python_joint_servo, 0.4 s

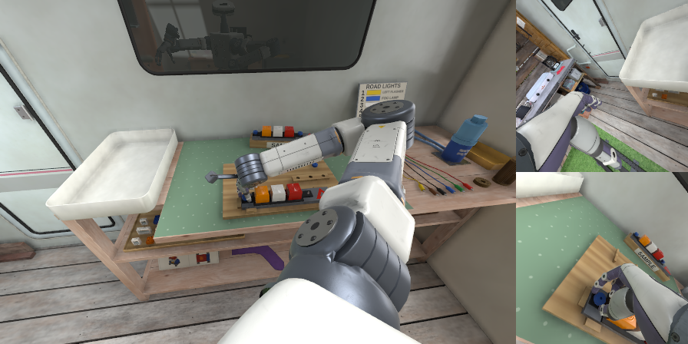R joints 40 97 -61 132 41 -75 102, 388 -468 54, 1 -1 -100, 62 -78 1, 3, tips 1 32 124, 30 56 125, 6 45 70, -10 42 62, -22 41 56. L joints 89 14 -68 86 53 -97 62, 625 2 258, 0 0 -100, -100 0 0, 96, tips 15 12 123, 21 -106 124, 4 -106 125, -13 -107 122, -28 -104 102. Torso joints 649. Base. Head -59 39. Camera 94 -73 553, 40 -67 -63, -86 -52 0
right.servo_j([0.697, 1.701, -1.065, 2.309, 0.709, -1.301, 1.775])
right.gripper.move(0.003)
right.move_thumb(0.001, 0.032, 0.124)
right.move_index(0.030, 0.056, 0.125)
right.move_middle(0.006, 0.045, 0.070)
right.move_ring(-0.010, 0.042, 0.062)
right.move_little(-0.022, 0.041, 0.056)
left.servo_j([1.558, 0.249, -1.179, 1.496, 0.918, -1.689, 1.078])
left.gripper.move(0.096)
left.move_thumb(0.015, 0.012, 0.123)
left.move_index(0.021, -0.106, 0.124)
left.move_middle(0.004, -0.106, 0.125)
left.move_ring(-0.013, -0.107, 0.122)
left.move_little(-0.028, -0.104, 0.102)
torso.move(0.649)
base.move(0.000, 0.000, 0.000)
head.move(-1.026, 0.675)

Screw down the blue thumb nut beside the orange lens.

right.gripper.move(0.000)
right.move_thumb(0.012, 0.039, 0.123)
right.move_index(0.024, 0.049, 0.123)
right.move_little(-0.021, 0.041, 0.056)
